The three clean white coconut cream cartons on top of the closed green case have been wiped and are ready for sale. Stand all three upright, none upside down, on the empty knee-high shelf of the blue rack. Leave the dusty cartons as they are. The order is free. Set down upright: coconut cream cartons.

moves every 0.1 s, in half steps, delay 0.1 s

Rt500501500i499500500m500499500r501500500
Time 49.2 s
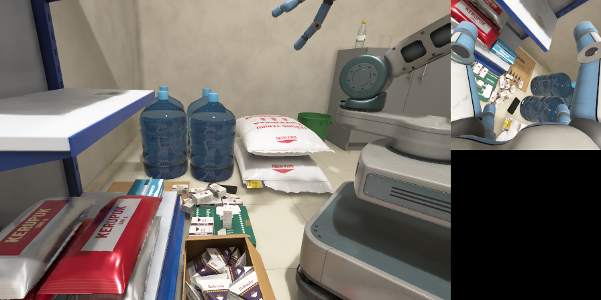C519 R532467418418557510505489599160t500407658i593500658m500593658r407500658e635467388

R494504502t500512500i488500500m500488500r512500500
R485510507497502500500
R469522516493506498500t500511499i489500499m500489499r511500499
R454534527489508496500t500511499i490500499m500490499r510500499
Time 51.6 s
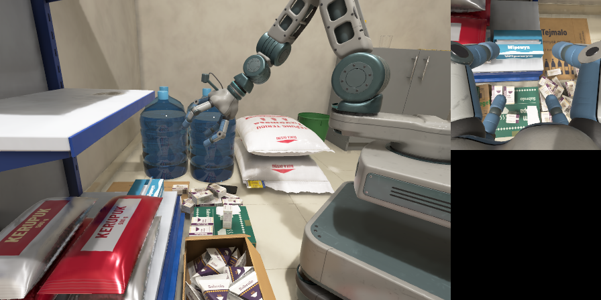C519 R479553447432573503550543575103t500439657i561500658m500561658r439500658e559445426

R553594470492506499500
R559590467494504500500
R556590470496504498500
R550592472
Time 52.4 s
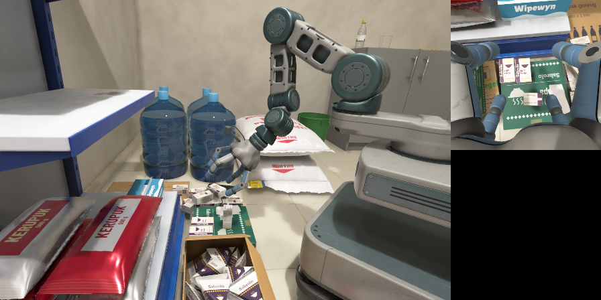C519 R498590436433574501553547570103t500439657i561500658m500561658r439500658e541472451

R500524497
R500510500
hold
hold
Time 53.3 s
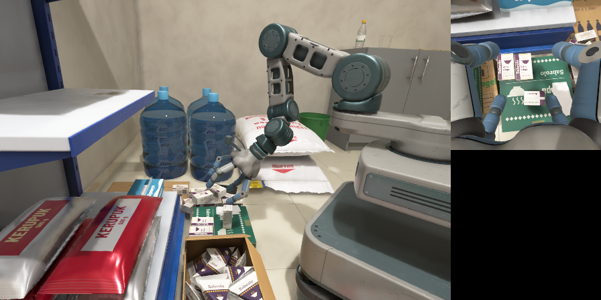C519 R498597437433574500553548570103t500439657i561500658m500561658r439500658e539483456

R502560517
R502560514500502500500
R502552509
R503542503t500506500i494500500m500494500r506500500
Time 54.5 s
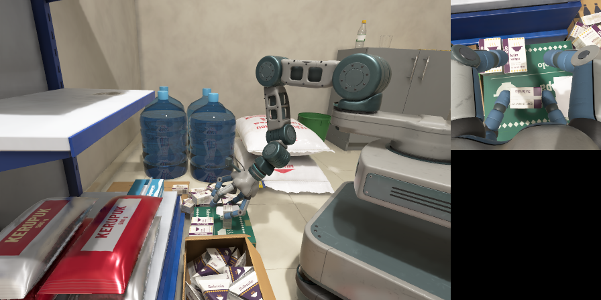C519 R499617441433574501554548569072t500455657i545500657m500546657r455500657e539503462

R503502500t500507499
hold
Rt500502500i498500500
hold
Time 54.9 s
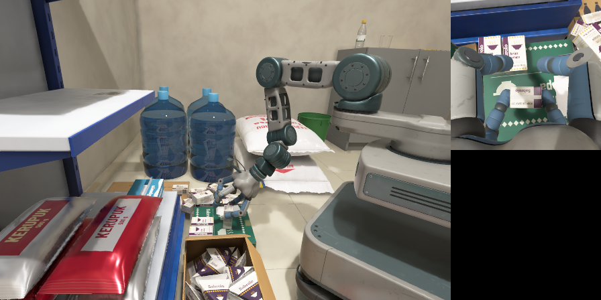C519 R500617441433574501554548569061t500464655i533500654m500544657r457500656e539504462

R500498500
R500488500
R500474500
R500458500
R500446500
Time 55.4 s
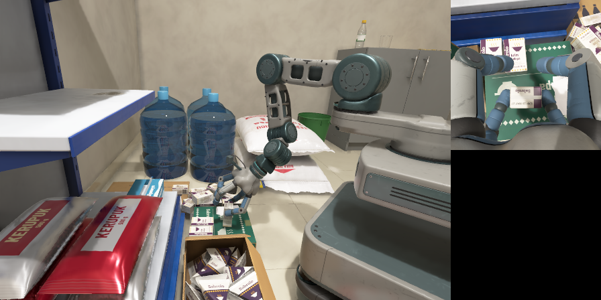C519 R500613441433574501554548569061t500464655i533500654m500544657r457500656e539502462

R500452500
R500466500
R500484500
R500494500
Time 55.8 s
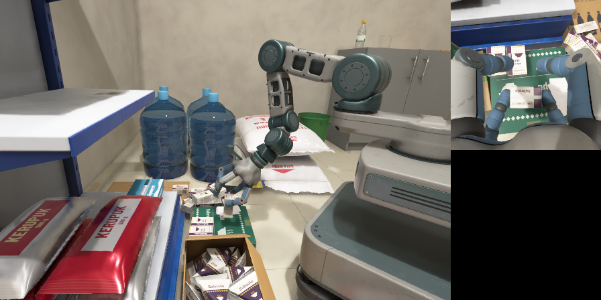C519 R500605441433574501554547569061t500464655i533500654m500544657r457500656e540491461

hold
hold
R493488504t500497501i504500501m500493499r506500499
R482476507t500499500i501500500m500490498r509500498
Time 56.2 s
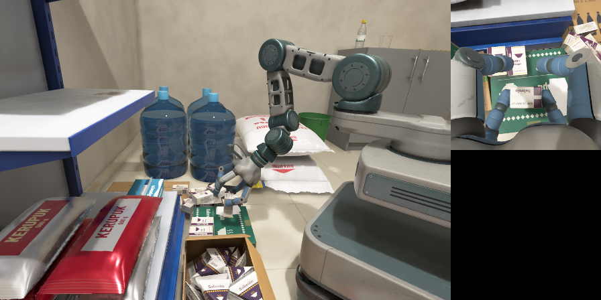C519 R500604441433574501554548569061t500464655i533500654m500544657r457500656e540491461

R471456509500498500500i499500500m500489498r510500498
R460440511t500501500m500488498r511500498
R448422513502498499500t500501500
R441410512
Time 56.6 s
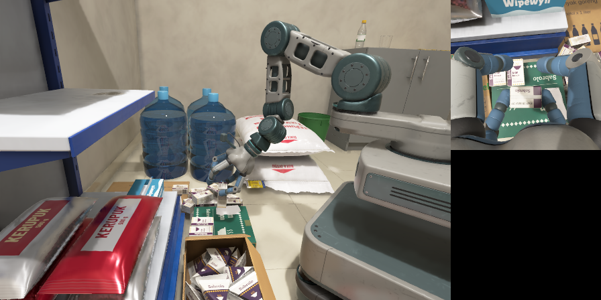C519 R493594443433574500553548570062t500463655i533500655m500544657r457500657e540480456

R440402507499498498500m500489497
R443402499499496498500
R450400488
R455400476502498499500
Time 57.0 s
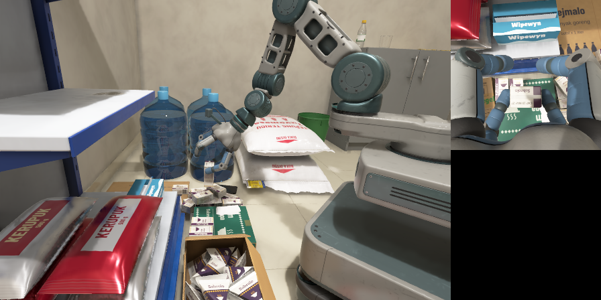C519 R481574443434575498552547571061t500463655i533500655m500543657r457500657e544460440

R462402462500498500500
R468404451500498500500
R477406440500496500500
R483410432
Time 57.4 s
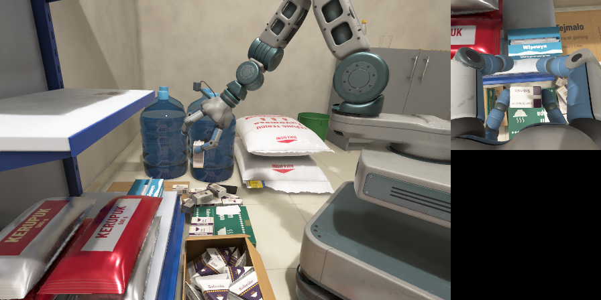C519 R473553435434575498551547572061t500463655i533500655m500543657r457500657e552447423

R488416425500498500500
R491420420499498498500
R496424416499498498500
R500426412
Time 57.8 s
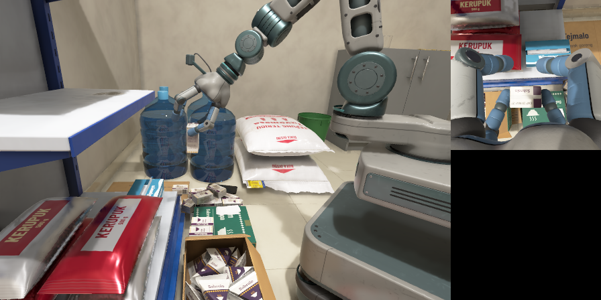C519 R471536419435576496550547572061t500463655i533500655m500543657r457500657e563440406

R503428410500498500500
R503428412502496499500
R496428419
R488426428
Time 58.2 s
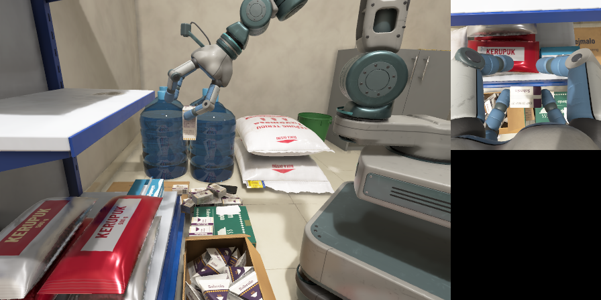C519 R472521400435576495549547573061t500463655i533500655m500543657r457500657e576438393

R473422444
R457420463
R441428477
R427440486498498501500
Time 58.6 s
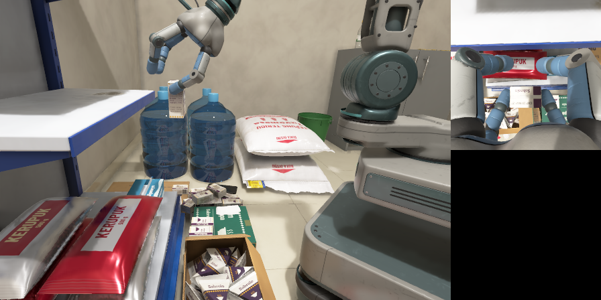C519 R465504389435576495549546574061t500463655i533500655m500543657r457500657e578438387

R417460493
R414476495
R411490492
R410498494
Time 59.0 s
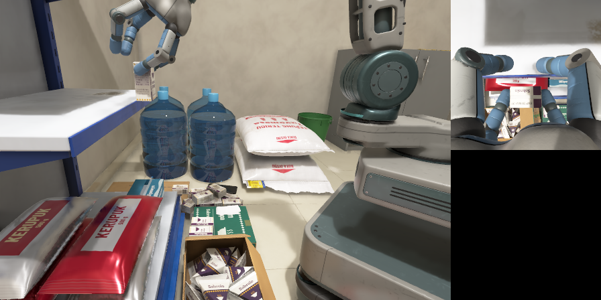C519 R446497387436576494549547574061t500463655i533500655m500543657r457500657e559441388

R411504495
R418508494
R435514496
R451518495
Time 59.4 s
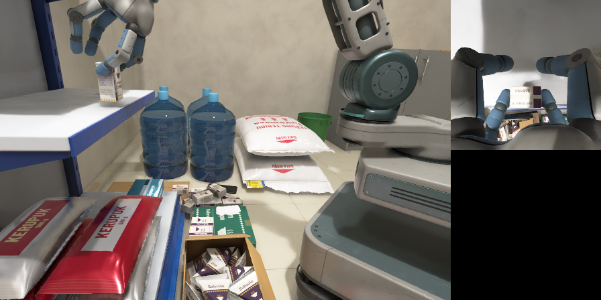C519 R430498386436576494549547574061t500463655i533500655m500543657r457500657e546446389

R469518498
R483518499
R494512500500500500500
R497516500
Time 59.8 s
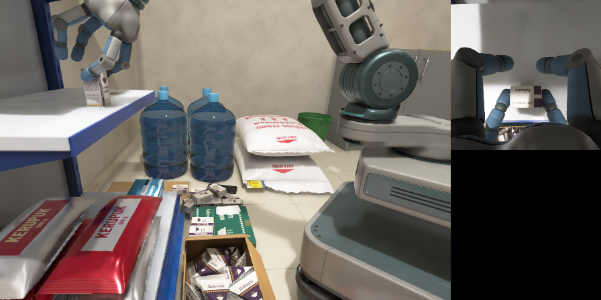C519 R424501385435576494548547574061t500463655i533500655m500543657r458500657e539451389

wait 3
Rr510500498
Rt500495501i506500501m500495499r504500499
Rt500487502i515500503m500505501r494500501
Rt500482502i521500503m500512501r487500501
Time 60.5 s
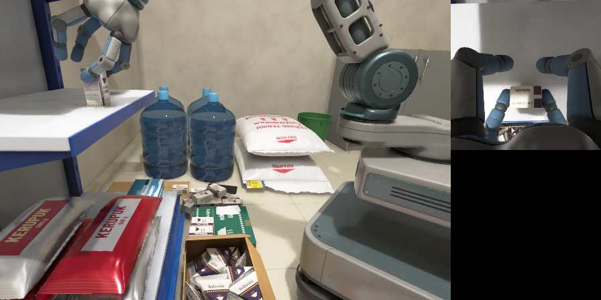C519 R424501385435576494549547574062t500462656i534500655m500543656r457500657e538451389

Rt500486501i518500502m500513501r487500501
Rr491500500
Rm500504500r496500500
Rr499500500
